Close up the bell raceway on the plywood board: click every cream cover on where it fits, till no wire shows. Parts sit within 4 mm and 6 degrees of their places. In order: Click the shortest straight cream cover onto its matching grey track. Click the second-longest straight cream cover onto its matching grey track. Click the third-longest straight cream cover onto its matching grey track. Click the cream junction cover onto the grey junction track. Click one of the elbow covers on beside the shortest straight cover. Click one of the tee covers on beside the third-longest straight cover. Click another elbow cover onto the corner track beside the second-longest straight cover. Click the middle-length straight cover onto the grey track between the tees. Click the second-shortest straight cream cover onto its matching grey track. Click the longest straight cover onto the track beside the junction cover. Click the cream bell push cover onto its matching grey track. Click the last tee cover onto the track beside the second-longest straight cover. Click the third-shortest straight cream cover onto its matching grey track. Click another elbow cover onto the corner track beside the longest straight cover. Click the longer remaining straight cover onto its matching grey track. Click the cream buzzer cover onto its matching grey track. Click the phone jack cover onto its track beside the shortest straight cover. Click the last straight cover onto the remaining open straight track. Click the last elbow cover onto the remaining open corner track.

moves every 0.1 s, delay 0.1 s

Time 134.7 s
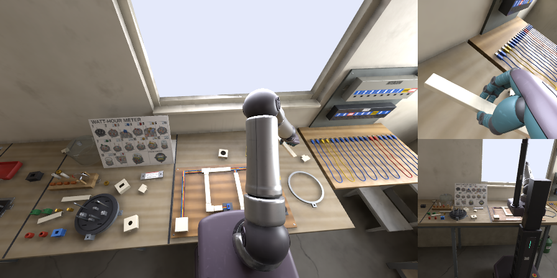C550 R612679394495598519593498536018t515531624i524565625m507564625r491541558l479541553e537568341 E496551

R476492491500486499500r499501498l500501498e555469460
R476494491501487499500e542480468
R477495490501487500500e532486473
R474496487501486500500m499489495r500502499e530488473
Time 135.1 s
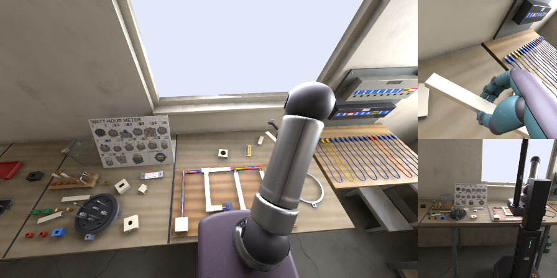C550 R604677391494598518586496551018t515531624i523565625m507564625r490542556l478542551e558554326 E496551

R461497479501478500500e537488464
R445497472501470500500e544489457
R434497467502464499500
R430497466502462499500
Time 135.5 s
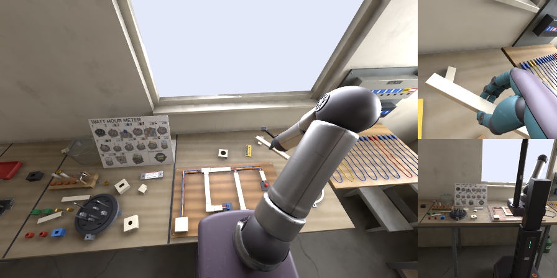C550 R589676383489598516569495572018t515531624i523565625m507564625r490543556l478542551e570550314 E496551

R429498466502461500500
R430499465502461500500
R430500464502461501500
R430500464502461501500
